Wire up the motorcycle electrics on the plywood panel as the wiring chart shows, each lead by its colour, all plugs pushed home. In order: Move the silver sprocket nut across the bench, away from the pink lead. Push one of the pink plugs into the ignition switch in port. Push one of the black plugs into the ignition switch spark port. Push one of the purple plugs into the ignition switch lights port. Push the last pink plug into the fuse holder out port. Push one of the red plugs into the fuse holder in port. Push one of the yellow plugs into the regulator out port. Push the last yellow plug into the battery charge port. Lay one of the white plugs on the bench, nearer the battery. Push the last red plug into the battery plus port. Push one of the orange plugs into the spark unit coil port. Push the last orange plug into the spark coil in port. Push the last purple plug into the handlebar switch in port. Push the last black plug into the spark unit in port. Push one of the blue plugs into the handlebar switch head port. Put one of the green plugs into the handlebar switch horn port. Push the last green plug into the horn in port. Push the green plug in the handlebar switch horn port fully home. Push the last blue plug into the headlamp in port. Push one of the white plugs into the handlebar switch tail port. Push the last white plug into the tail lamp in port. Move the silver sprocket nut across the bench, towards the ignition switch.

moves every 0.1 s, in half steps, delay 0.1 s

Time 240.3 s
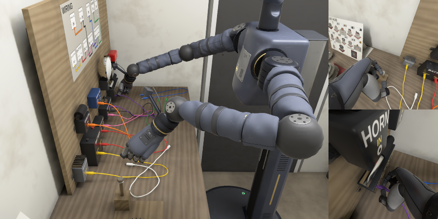C531 R435690599455585472492527596001t517535607i519556609m507545563r490543556l478542551e537620599 L480642415475584548571483568010t517471606i517435608m507457574r490460566l479461559e574587360

hold
hold
hold
Rt501511494i502488493
Rt500499500i500499500
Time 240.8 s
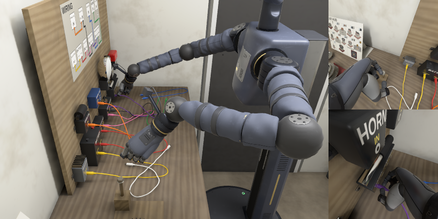C531 R436690599455585472492527596001t519535607i519556609m507545563r490543556l478542551e537620600 L480642415475584548571483568010t517471606i517435608m507457574r490460566l479461559e574587360

Rt500498500i500501500
Rt500497500i499503499
Rt500496501i499504499 L500500500
Rt500493501i499509499m500499503r500499502l500499501
Rt499496500i499507500m500499506r500497503l501498505
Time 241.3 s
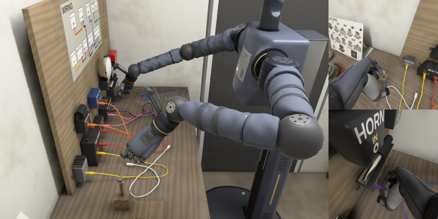C531 R436689599455585472492527596009t519530608i518562609m507545563r490542556l478542551e537620600 L480642415475584548571483568010t517471606i517435608m507457574r490460566l479461559e574587360

Rt499499499i499504500m500500506r500498506l500499503
Rm499500506r500499504l501499505
Ri500499499m499499505
Rm500499504r500500502l501499503
Rm500500502r500500502l500499502
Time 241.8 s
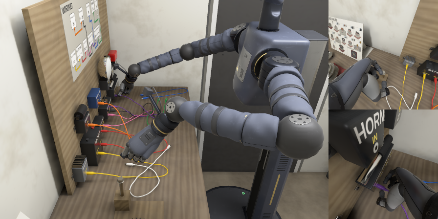C531 R436690599455585472492527596011t518529607i518565608m506543573r490540562l479540558e537620600 L480642415475584548571483568010t517471606i517435608m507457574r490460566l479461559e574587360

R502500501m500500501r500500502
Rm500500501r500500502l500500501
R505494502r500500502
R514486504
R524474506
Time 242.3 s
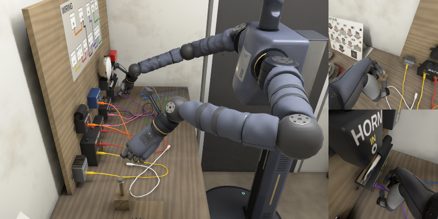C531 R438688599455585472492527596010t518529607i518565608m506543574r490540566l478539559e539620602 L480642415475584548571483568010t517471606i517435608m507457574r490460566l479461559e574587360

R532462506
R545450496500494500500
R558440484502482501500
R562438473504470502500
R561448466504464500500
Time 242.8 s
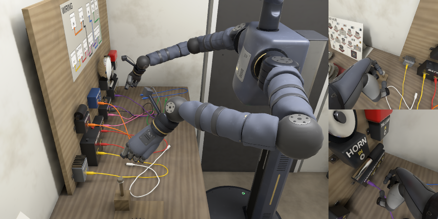C531 R449676598456585470484526595010t518529607i518565608m506543574r490540566l478539559e548615614 L480642415475584548571483568010t517471606i517435608m507457574r490460566l479461559e574587360

R557458460504464500500e547466541
R553466456504464502500
R547472453504462502500
R545478452504462502500
R545482452503464503500
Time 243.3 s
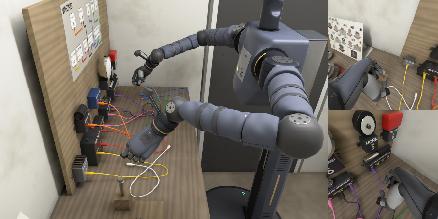C531 R466665585468586460449520584010t518529607i518565608m506543574r490540566l478539559e562607626 L480642415475584548571482568010t517471606i517435608m507457574r490460566l479461559e574586360

R544484450501464503500
R541486448501462503500
R540490450503464503500
R540496450503464503500
R538498449501464503500
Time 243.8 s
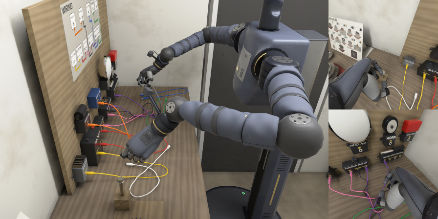C531 R477662572479586454425517564010t518529607i518565608m506543574r490540566l478539559e568604629 L480642415475584548571483568010t517471606i517435608m507457574r490460566l479461559e574586360

R535498450500464504500
R534500449502464505500
R534504449502464505500
R534506449500464504500
R532508449500464504500e497496501
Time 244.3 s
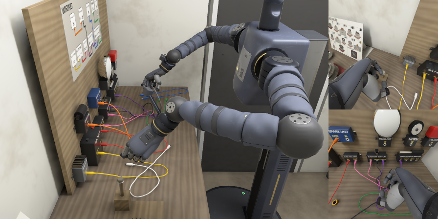C531 R489663557494586450406512532010t518529607i518565608m506543574r490540566l478539559e571604630 L480642415475584548571483568010t517471606i517435608m507457574r490460566l479461559e574586360

R531512450500464504500
R528514451498464504500
R528518451498464504500
R528520453500464504500
R527524455500464504500
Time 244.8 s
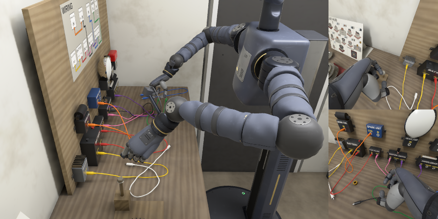C531 R498667543507586450400507498010t518529607i518565608m506543574r490540566l478539559e568605629 L480641415475584548571483568010t517471606i517435608m507457574r490460566l479461559e574587360

R523528458498464504500
R522532460497464503500
R519538462498464505500
R517546466498464505500
R515548472497468503500
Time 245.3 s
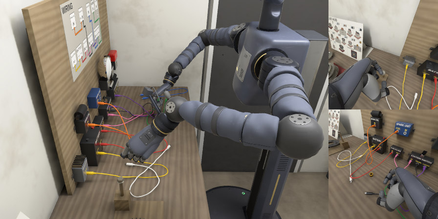C531 R504677533521586453407503464010t518529607i518565608m506543574r490540566l478539559e562609625 L480642415475584548571483568010t517471606i517435608m507457574r490460566l479461559e574587360

R511546481497472503500e466502483
R507542490498478504500
R502532496499486502500
R501522498500492500500
hold
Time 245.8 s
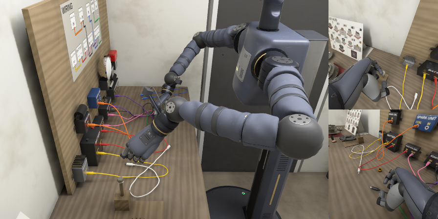C531 R506687530527586456414501448010t518529607i518565608m506543574r490540566l478539559e556610621 L480642415475584548571483568010t517471606i517435608m507457574r490460566l479461559e574587360

hold
hold
hold
hold
R502504486499498502500
R504510471
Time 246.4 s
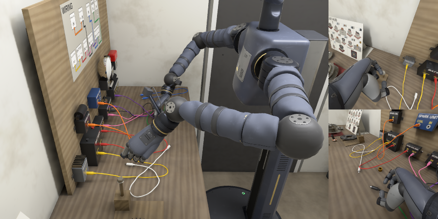C531 R506688529527586456415500448010t518529607i518565608m506543574r490540566l478539559e555611621 L480642415475584548571483568010t517471606i517435608m507457574r490460566l479461559e574587360

R506530468500500500500
R505546469
R502544481
R501532494
R500524500
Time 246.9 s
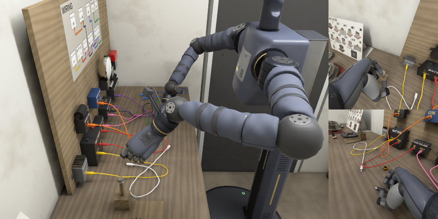C531 R507697522527586456415500447010t518529607i518565608m506543574r490540566l478539559e552618615 L480642415475584548571483568010t517471606i517435608m507457574r490460566l479461559e574587360

R501520503
R499514502e495500496
R500508500e495498498
R500504500
hold
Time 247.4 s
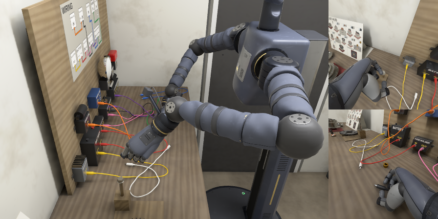C531 R507700522527586456415500448010t518529606i518565608m506543574r490540566l478539559e551619614 L480642415475584548571483568010t517471606i517435608m507457574r490460566l479461559e574587360

hold
Rt499504500i500496500
Rt499505500i500495500
R500502500
Ri501495500
